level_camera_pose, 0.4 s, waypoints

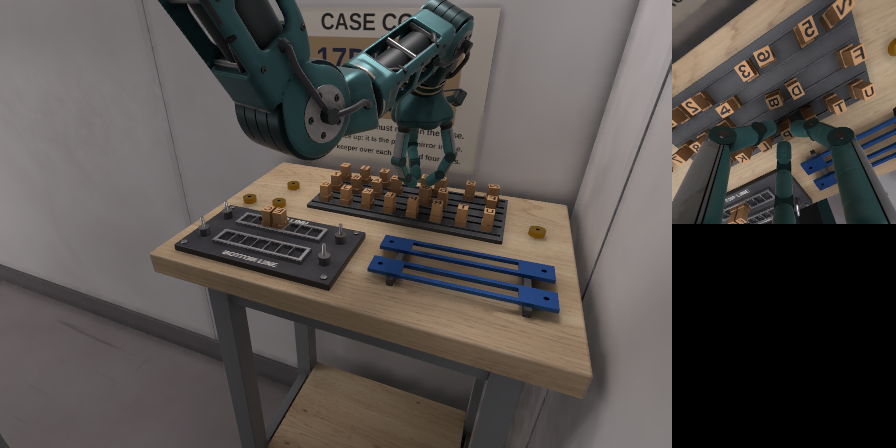R 142 278 646, 5 100 -3, 12 -4 -99, 20, tips 0 -20 152, 15 9 151, -15 9 151. Base. Camera 354, -1 50 87, 100 1 0
R535569412505600497512496401020t500500500i500500500m500500500 B500500500

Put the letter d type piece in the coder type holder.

R548571415505600498512497401025t500499502i503502502m498502502
